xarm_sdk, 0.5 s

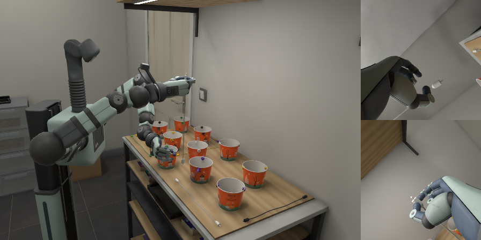R 528 -192 519, 34 93 17, 94 -34 0, 2, tips 15 28 91, 16 47 92, 6 37 52, -8 35 47. L 489 -186 208, 95 -26 -17, 27 96 0, 14, tips 14 -21 91, 14 -58 92, 6 -36 62, -9 -34 55. Base. Camera 527 -1122 677, -2 95 -32, 100 3 2
right.set_servo_cartesian([527.6, -192.2, 519.5, -1.5, -80.3, -108.5])
right.set_gripper_position(20)
right.move_thumb(14.6, 27.6, 90.6)
right.move_index(15.5, 46.8, 91.7)
right.move_middle(5.7, 37.4, 52.5)
right.move_ring(-8.1, 35.4, 47.2)
left.set_servo_cartesian([489.4, -185.6, 207.6, -179.3, 80.3, 165.2])
left.set_gripper_position(144)
left.move_thumb(14.1, -20.8, 90.6)
left.move_index(14.1, -57.8, 91.7)
left.move_middle(5.5, -36.3, 62.0)
left.move_ring(-8.5, -33.9, 55.3)
base.move(0.0, 0.0, 0.0)

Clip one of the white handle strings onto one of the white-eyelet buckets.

right.set_servo_cartesian([528.1, -191.9, 519.6, -1.4, -80.3, -108.6])
right.set_gripper_position(0)
right.move_thumb(15.7, 39.4, 84.1)
right.move_index(17.9, 35.8, 84.7)
right.move_middle(5.6, 37.4, 52.4)
left.set_servo_cartesian([490.1, -183.7, 207.8, -179.1, 80.4, 165.4])
left.set_gripper_position(149)
left.move_thumb(14.2, -20.8, 90.6)
left.move_index(14.2, -58.4, 91.2)
left.move_middle(5.6, -36.3, 62.1)
left.move_ring(-8.5, -33.9, 55.4)
